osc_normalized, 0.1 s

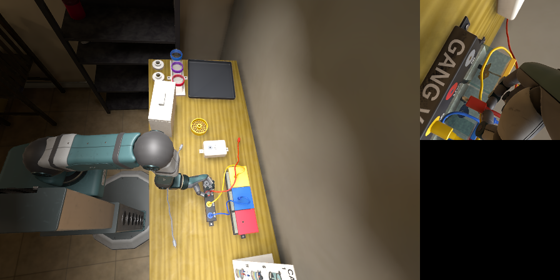R -10 -529 888, -64 -69 -34, 73 -68 0, 0, tips 18 36 106, 20 52 108, 7 45 63. Base. Camera -141 -382 1818, 39 -14 -91, -4 -99 14

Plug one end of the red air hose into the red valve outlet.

[0.000, -0.001, -0.026, -0.035, -0.009, -0.002, 0.99, 0.000, 0.000, 0.000, 0.000, 0.000, 0.000, 0.000, 0.000, 0.000, 0.000, 0.000, 0.000]
